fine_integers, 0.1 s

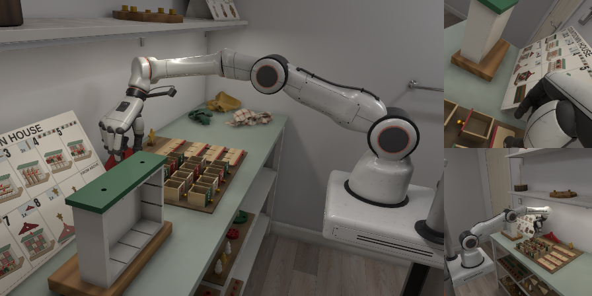R 795 108 966, -5 0 -100, 14 99 -1, 22, tips 21 36 176, 22 96 178, 9 62 105, -14 57 94, -31 56 84. Base. Camera 232 948 1427, 27 -88 -38, -94 -32 7
79473,10806,96628,-2237,-30819,50,2208,2109,3561,17643,2167,9623,17775,885,6175,10547,-1409,5728,9366,-3064,5553,8427,0,0,0

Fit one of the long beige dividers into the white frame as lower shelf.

79914,10938,93535,-2232,-30796,53,2256,2096,3529,17671,2136,9675,17778,865,6179,10484,-1413,5735,9387,-3031,5553,8426,1,0,1
